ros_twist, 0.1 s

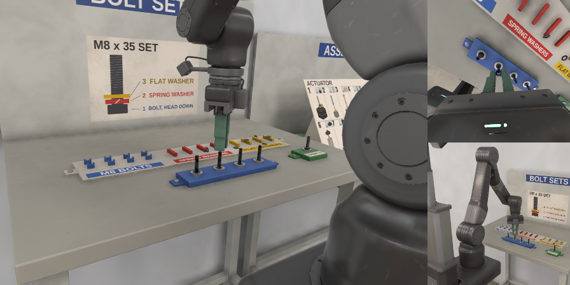R 444 -39 931, 0 0 -100, 65 -76 0, 14. Base. Camera -58 319 1116, 79 -54 -29, -55 -84 6

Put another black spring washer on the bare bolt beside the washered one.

twist: {linear: {x: 0.008, y: 0.001, z: -0.018}, angular: {x: 0.00, y: 0.00, z: 0.00}}
gripper: {position: 0.000}
cmd_vel: {linear: {x: 0.000, y: 0.000}, angular: {z: 0.00}}
